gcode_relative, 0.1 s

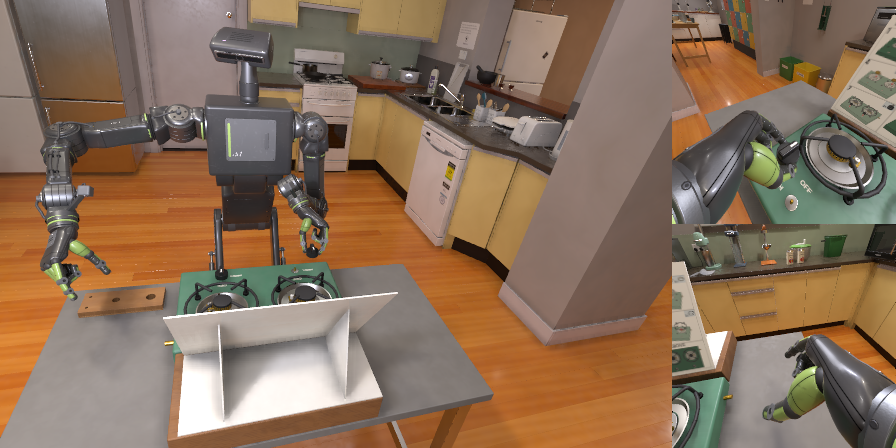R 553 -399 200, 31 56 -77, 89 -45 3, 57, tips 15 -3 124, 15 96 125, 6 43 74, -10 40 66, -21 39 59. L 414 158 153, 60 -22 -77, -37 -93 -3, 17, tips 15 -25 124, 15 -68 125, 6 -45 63, -10 -43 56, -22 -42 51. Camera 1334 -94 799, -82 28 -50, 26 96 11

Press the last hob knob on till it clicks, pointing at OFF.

T1 G91 G1 X0.0 Y0.0 Z0.0 A0.0 B0.0 C0.0 S56.7
T2 G91 G1 X-2.6 Y-4.5 Z-5.0 A0.0 B0.0 C0.0 S1.3
